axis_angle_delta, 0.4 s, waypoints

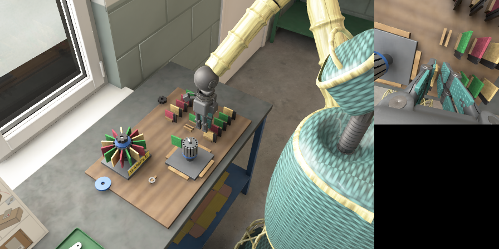R 539 -93 84, 0 1 -100, 2 -100 -1, 15. Camera 60 681 1046, 40 -56 -73, -81 -59 0

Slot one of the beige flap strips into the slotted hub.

position: 0.2 0.0 -3.5; rotation: -0.69 -0.38 -0.61 0.8
